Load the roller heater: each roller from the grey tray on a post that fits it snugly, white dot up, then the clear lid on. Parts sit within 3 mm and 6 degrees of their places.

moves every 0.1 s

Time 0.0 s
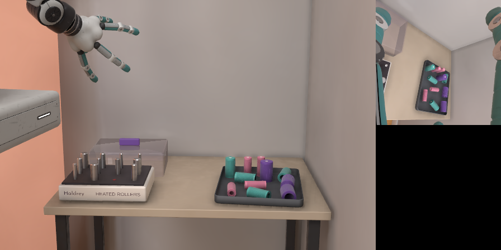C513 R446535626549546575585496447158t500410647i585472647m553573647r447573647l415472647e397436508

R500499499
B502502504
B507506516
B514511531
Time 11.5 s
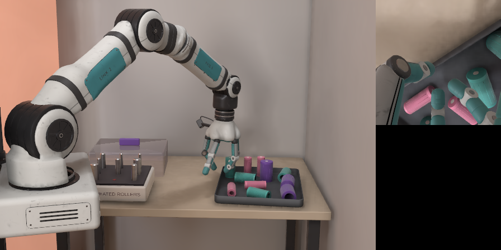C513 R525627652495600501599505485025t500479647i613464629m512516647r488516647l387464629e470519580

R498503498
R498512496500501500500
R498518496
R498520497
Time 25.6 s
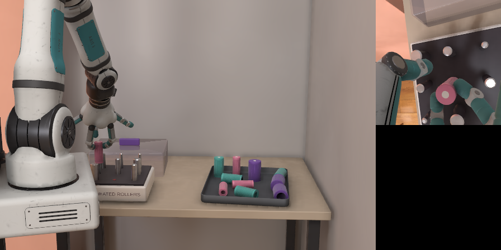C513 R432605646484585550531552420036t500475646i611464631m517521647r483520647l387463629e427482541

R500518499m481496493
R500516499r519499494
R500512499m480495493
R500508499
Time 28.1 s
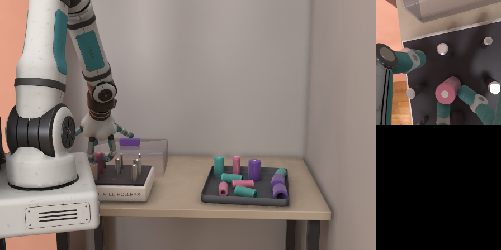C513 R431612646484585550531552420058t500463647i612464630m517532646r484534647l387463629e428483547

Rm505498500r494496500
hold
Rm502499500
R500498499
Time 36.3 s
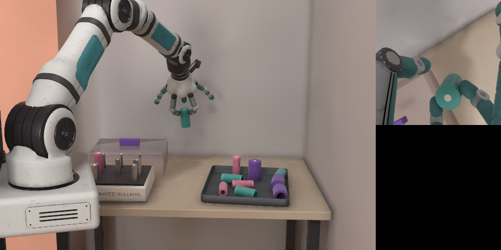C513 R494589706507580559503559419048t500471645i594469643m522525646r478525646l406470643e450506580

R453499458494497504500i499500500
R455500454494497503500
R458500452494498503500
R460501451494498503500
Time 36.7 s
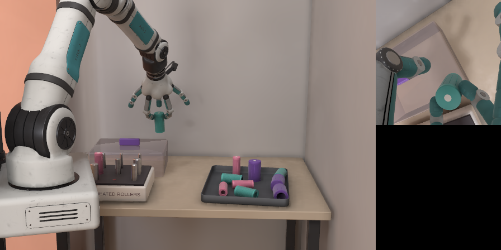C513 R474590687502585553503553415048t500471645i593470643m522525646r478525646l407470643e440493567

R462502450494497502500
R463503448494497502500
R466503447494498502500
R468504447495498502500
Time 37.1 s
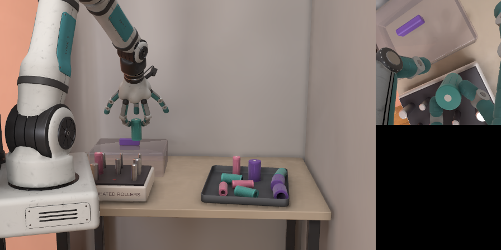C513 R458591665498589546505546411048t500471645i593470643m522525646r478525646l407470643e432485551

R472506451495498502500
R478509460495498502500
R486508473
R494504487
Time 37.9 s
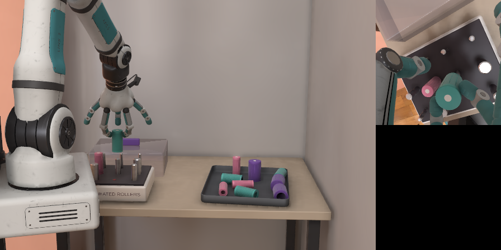C513 R447595647495591541506541409048t500471645i593470643m522525646r478525646l407470643e428481539

hold
hold
hold
R499507499499500499500
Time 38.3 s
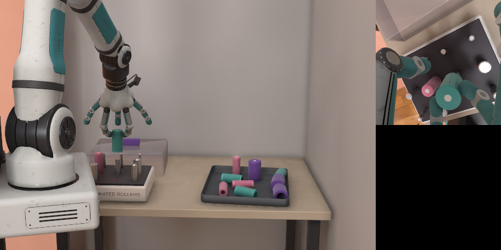C513 R447595647495591540506541409048t500471645i593470643m522525646r478525646l407470643e428481539

R499515498499500497500
R499517499499500498500
R500516499
R501517499
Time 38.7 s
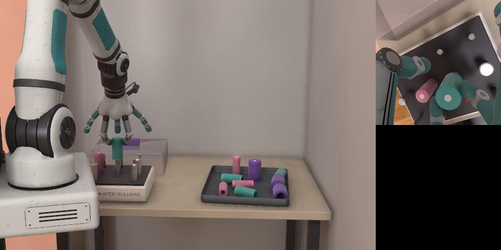C513 R447602647497592539507539408048t500471645i593470643m522525646r478525646l407470643e429482544

R500519498
R500518498
R500516499
R500511499
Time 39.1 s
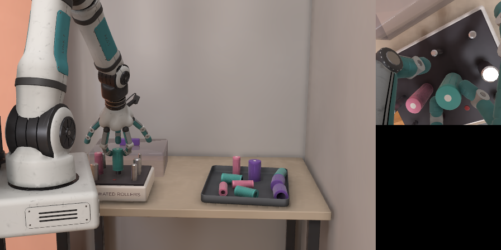C513 R447610647497592539507539408048t500471645i593470643m522525646r478525646l407470643e430484549

R500508499
hold
hold
R500499499
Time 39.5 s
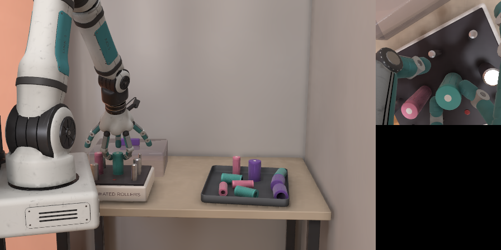C513 R447612647497592539507539408048t500471645i593470643m522525646r478525646l407470643e431485550

hold
Rm496499499r504499499
Rt500496501i505498497m498501500r502502500l495498497
Rt500490501i512496493m501506500r499506500l489496493
Rt500487502i513496492m503509501r497509501l483495489
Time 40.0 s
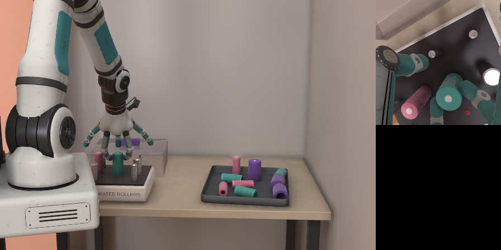C513 R447612647497592539507539408056t500465646i601467639m523528646r477528646l400467639e431485551

Rt500489501i512496491m503509501r497509501l485495489
Ri508498493m503506500
Ri507498494m501502500r499502500l496499496
Rl497499497
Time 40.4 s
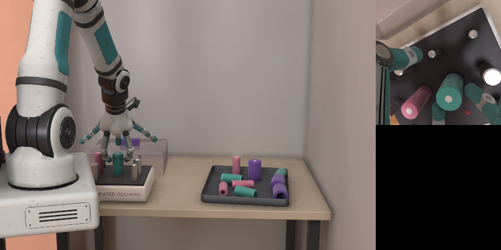C513 R447612647497592539507539408071t500457647i612464630m525535647r475535647l390464632e431485551

R500497499
R500487499
R500476499
R502470499l497499497
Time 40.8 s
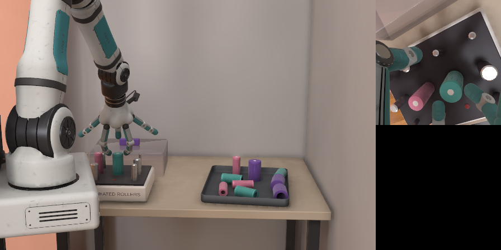C513 R447606647497592539507539408070t500457647i613463629m525535647r475535647l389464631e430483547

R507472500501501500500
R525481505501505500500
R543491509500508500500t500499500m501501500r499501500
R554498512499509501500t500495500m503504500r497504500
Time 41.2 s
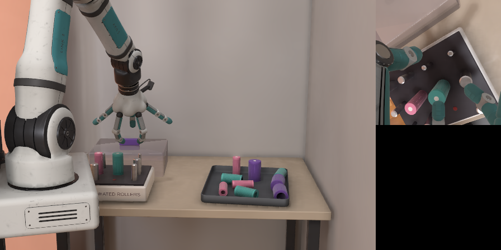C513 R460599650500592540500540408071t500456647i613463629m526535647r474535647l388464630e431483545

R558501513499509501500t500492500m505507500r495507500
R559503513499509500500t500493500
R559504512499509500500r497504500
R558505512499509500500
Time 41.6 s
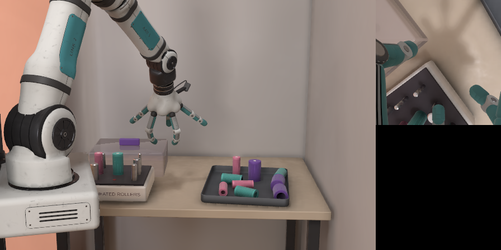C513 R487601656503593537486537408086t500449647i613463629m530541647r470541647l388464630e441488555

R558506512500508500500
R558506512501507500500
R558507512501507499500
R557507512501506499500
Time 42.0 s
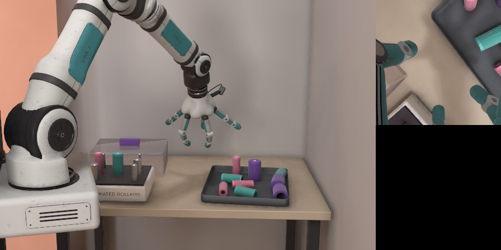C513 R510604660507593537477537410087t500448647i613463629m530542647r470542647l388464630e453496564

R557508513501505499500
R557509512502505498500
R556510512502505498500
R555511511502505498500
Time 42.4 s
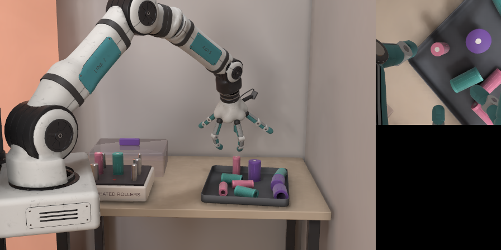C513 R538609667511592538470539413087t500448647i613463629m530542647r470542647l388464630e467509572

R552513511503504497500
R541513509503503497500
R528512506502502498500
R513507502
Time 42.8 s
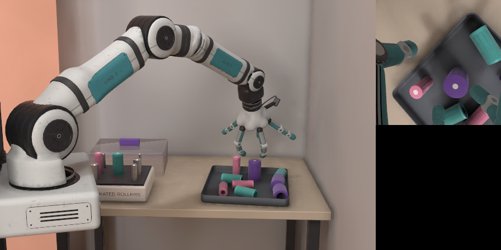C513 R555615670514591540468542415087t500448647i613463629m530542647r470542647l388464630e477523577

R504501500
hold
hold
R499506502500501500500
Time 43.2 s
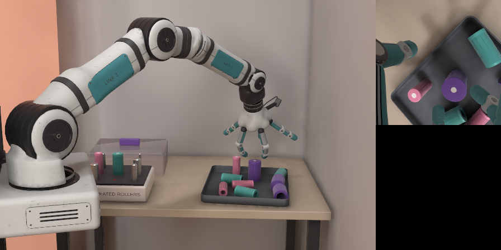C513 R555615671515590540468543415087t500448647i613463629m530542647r470542647l388464630e478525577

R500513504t500502500m499498500r501498500l499500499
R500517503m499499500r501499500
R500515500t500505499i498501502m497496499r503496499l501500501
R499511499t500502500i499500500m499498500r501498500l498499498
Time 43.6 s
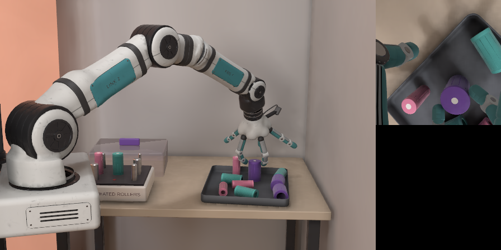C513 R556623672515591539467542415081t500452646i612464630m529539646r471540646l390464631e479529579

R499507498t500503500i499500500m498498500r502498500l498499498
R499503499t500500501i501500499m500500501r500500501
hold
Rt500499500
Rt500503500m499498500r501498500
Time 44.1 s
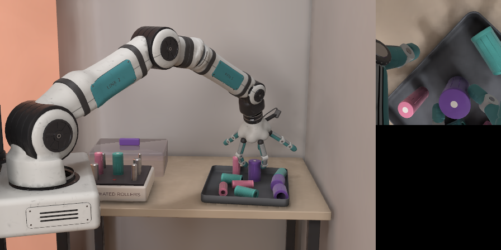C513 R556624672515591540467542415078t500453647i613464629m528538647r472539647l388463630e479530579

Rt500502499m499499499r501499499
Rt500505499i498500502m497496499r503496499l501500501
Rt500502500i500499500m499498500r501498500l500500499
Rt500501500m499499500
Rt500503499i499501501m498497499r502497499l501500501
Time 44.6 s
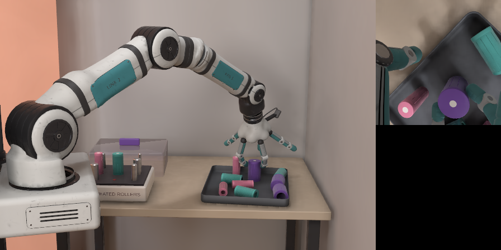C513 R556624672515591540467542415074t500456646i613463629m527536647r473536647l390464632e479530579

Rt500505499i495502504m497497499r503497499l503501502
Rt500505499i493503506m496496499r504496499l504502503
Rt500504499i494502505m497496499l505502504
Rt500496501i505498496m499501501r501501501l494498495
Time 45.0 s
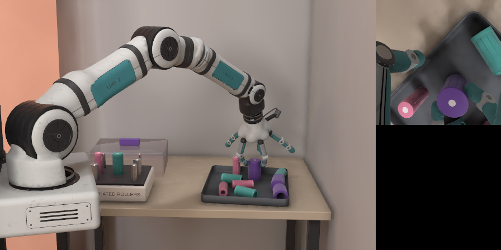C513 R556624672515591540467542415066t500462645i606466635m526533646r474534646l394466635e479530579

hold
hold
hold
Ri501500499
R499498498t500504500r501499499
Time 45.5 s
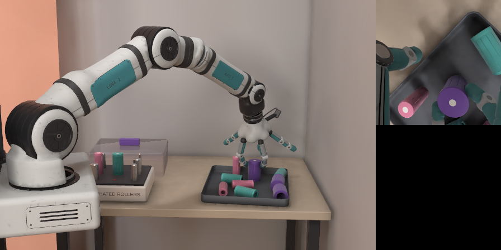C513 R556624672515591540467542415072t500456646i612463630m526535647r474535647l387463629e479530579

R499497498t500505500m499499499
Rt500505500
R498496499t500501499m497497499r502498499
R492489497t500503499i499500501m496495499r504496499l503501502
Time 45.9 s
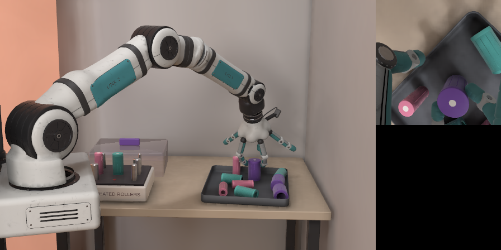C513 R556624672515591540467542415068t500461646i611464631m526535647r474535646l387463629e479529579

R482480494499499500500i496501503r504496499l506502505
R467476490499498501500t500503499i494502505m496496499r505496499l506502505
R454476487498497502500i494502505m495497499l506502505
R448476485498496502500i494502505r504497499l506502505
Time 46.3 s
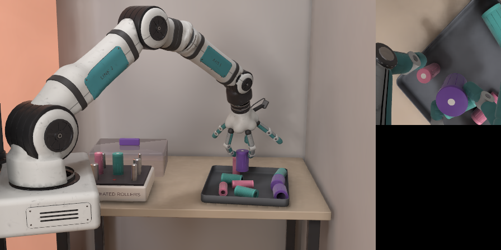C513 R545616669514591539469541414062t500464645i606465635m526531646r475532646l393465634e471515575

R446478485498495502500i494502504l506502505
R445480485498495502500i497501502l506502504
R445481485499495502500
R445481484499494501500i497501502
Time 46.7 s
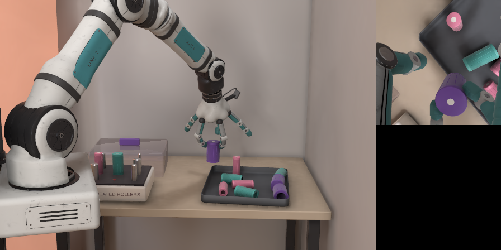C513 R518606663509592538475539411061t500465645i601467639m525530646r474531646l401468640e458500567

R445482484499494501500l504501502
R444483484500494501500l504502502
R444484484500493500500l504502502
R444485484500493500500
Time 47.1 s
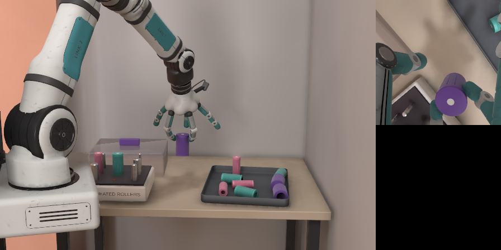C513 R494599656505592538483539409061t500465645i598468641m525530646r474531646l405469642e445489557

R444486484501492500500
R445488485501492500500l501500501
R448490485501492500500
R457496487500493500500
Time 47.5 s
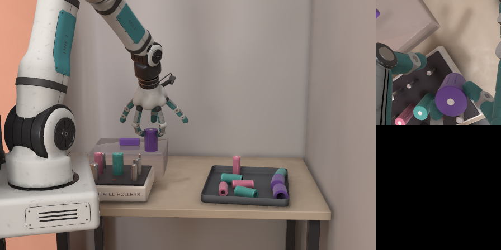C513 R473595651502592540493540409061t500465645i598468641m525530646r474531646l406470643e434483545

R469501491499495501500
R484502496499497501500
hold
hold
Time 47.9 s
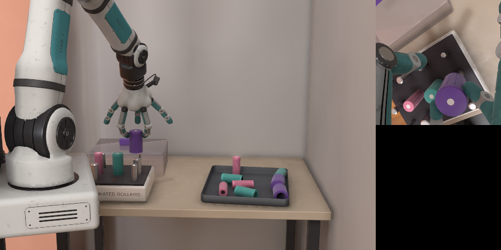C513 R461595648499592539499539408061t500465645i598468641m525530646r474531646l407470643e431482543

hold
hold
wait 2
R501499499
hold
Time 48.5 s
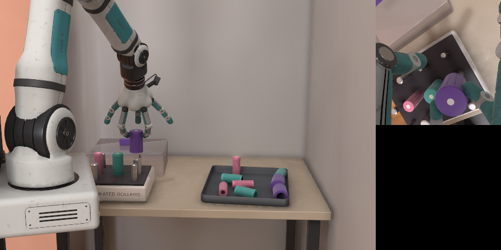C513 R462595648499592539499539408061t500465645i598468641m525530646r474531646l407470643e431482543

hold
hold
R500507498499500499500
R500514497
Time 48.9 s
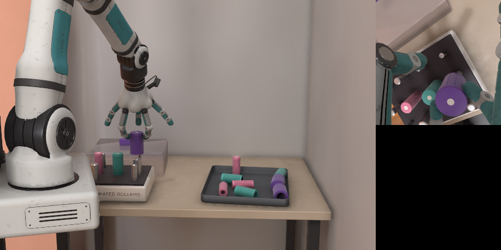C513 R462597648500592538499538408061t500465645i598468641m525530646r474531646l407470643e432483544

R499516497499500499500m496499499
R499515498
R500517499
R500519499
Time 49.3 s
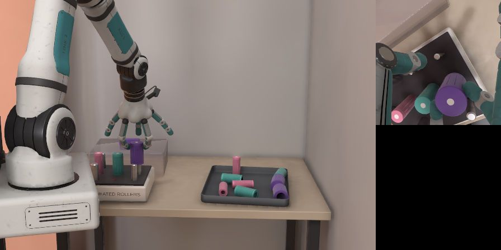C513 R462604648500593538499538407061t500465645i598468641m525530646r474531646l407470643e433484548

R500518499
R500516499
R500512499
R500508499
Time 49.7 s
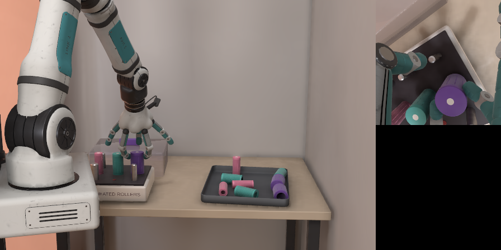C513 R462612648500593538499538407061t500465645i598468641m525530646r474531646l407470643e435486552

hold
hold
hold
Rt500499500i501500499m497500499r504500499l498499499
Rt500494501i507498495m500504500r501504500l491497494
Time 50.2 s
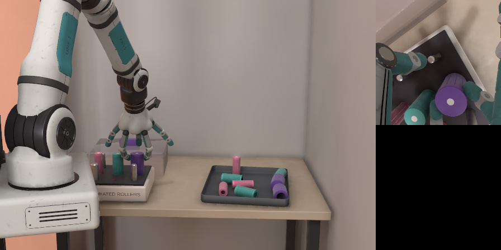C513 R462612648500593538499538407061t500464645i597468641m525531646r474531646l406470643e435486553

Rt500488502i511497492m503508501r498508501l485495489
Rt500487502i512496491m504509501r496509501l484495488
Rt500491501i510497492m504509501r496508501
Rm502504500r498505500l494498495
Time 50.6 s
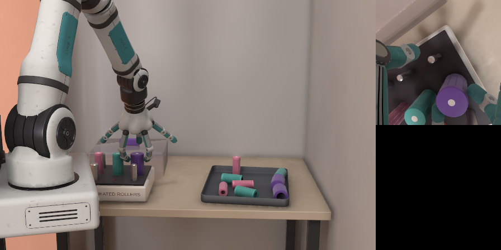C513 R462612648500593538499538407081t500451647i610464632m529539647r471539647l390464632e435486553

Ri503499497r499502500l497499497
hold
R499493499
R499481498i502499498
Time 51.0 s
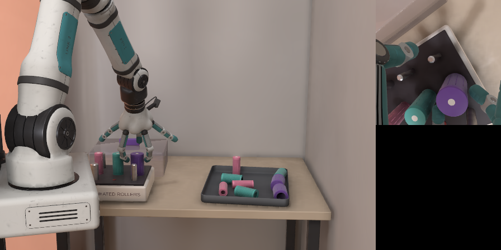C513 R462611648500593538499538407084t500450647i611464631m530541647r470541647l388463629e435486552

R500472498
R500469499
R504471501500501500500i501500499
R512476504501502500500
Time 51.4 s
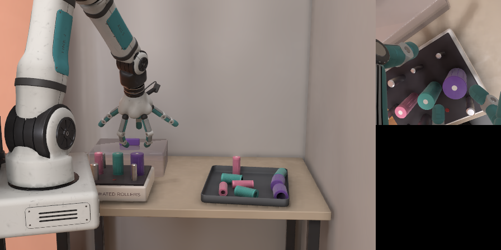C513 R462599648501592538499538408084t500450647i613463629m530541647r470541647l387463629e432483545

R526485510501503500500t500504500m498497500r502497500
R541496517500505500500t500507500m496494500r504494500
R551504521500506501500t500505500m494492500r506492500
R554508522500506501500t500506500m497496500r503495500
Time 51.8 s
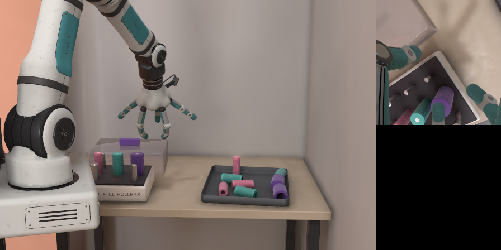C513 R479596655502592538492538408073t500456647i613463629m526536647r473536647l387463629e438486552

R554509521500506500500t500505500m497496500r503495500
R553510521500505500500t500504499i499500501m498498499r502498499l501500501
R552511521501505500500t500502500i499500500m499499500r501499500l500500501
R552513521501504499500m499499500r501499500
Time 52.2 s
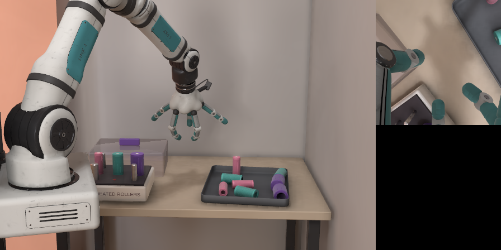C513 R503601664504593538484538409064t500460646i612464629m524533646r476532646l387463629e451495565

R551514521502504499500
R551514521502504499500i501500499
R550515520503503498500i501500500
R549517520503502498500i500500501
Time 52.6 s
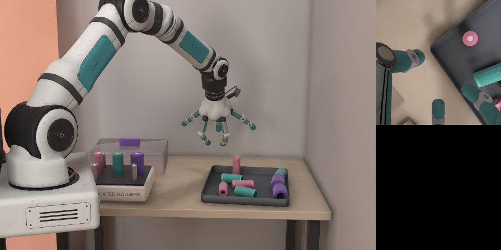C513 R526608674507592539480540410063t500461647i613463629m523532647r477532647l387463629e464510575

R541518517503502498500i500500501
R530518512
R517512506
R506504502501501499500i501499499
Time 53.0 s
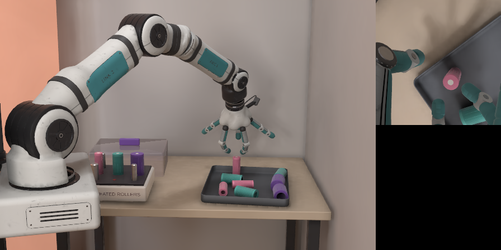C513 R540616679509591541479542412063t500461647i612464630m523532647r477532647l387463629e473523580

Ri502499498
hold
Ri501500499
hold
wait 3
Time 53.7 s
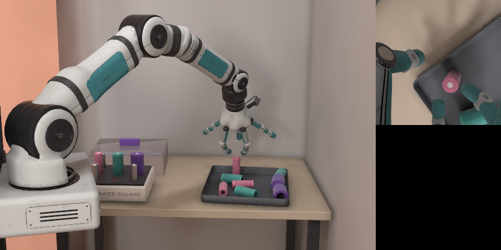C513 R540616680510591541479542412063t500461647i613463629m523532647r477532647l387463629e473523580

R499506502
R500513505t500502500m499498500r501498500
R500516504m499499500r501499500
R500513501t500505499i497501503m497496499r503496499l502501501
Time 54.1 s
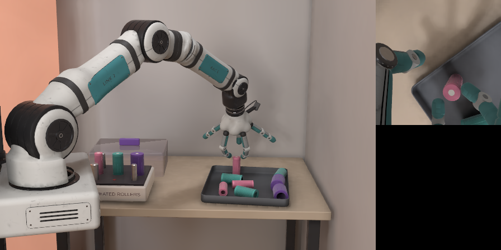C513 R541621682510591541479542412060t500462647i613463629m523531647r477531647l387463629e474527582

R499511498t500502500i499500500m499499500r501499500l500500499
R499507498t500502500m499499500r501499500l499500499
R499503498t500505499i499500501m498497499r502497499l501500502
R499500499t500501500i502499498m499499500r501499500l499500500
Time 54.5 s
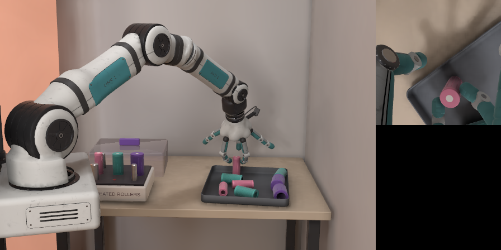C513 R541625681510591541479542412056t500465647i609464632m521530646r479529647l388464629e474528583

Rt500499500
Rt500500501i503499497m500500501r500500501
Rt500503500m498497500r502497500
Rt500503499m499498499r501498499
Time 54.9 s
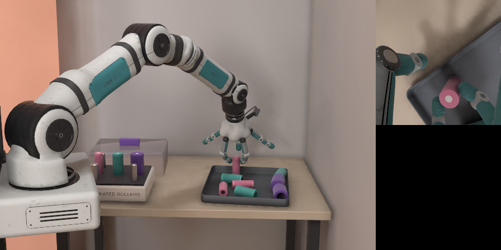C513 R541625682510591541479543412052t500467647i610464632m520528647r480528647l387464629e474528583

Rt500506498i499501501m497495498r503495498l503501503
Ri496501503l506502505
Ri495502504m497497499r503497499l508502506
Ri496501503l506502505
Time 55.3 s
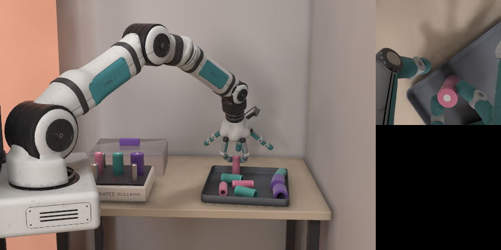C513 R541625682510591541479543412043t500472645i604466637m519524645r481524645l393465634e474528583

Rt500501500i499501501m497498500r503498500l506502505
Rt500501500i501500500l506502504
Rl505502504
Rt500496502i507497494m499501501r501502501l492497493
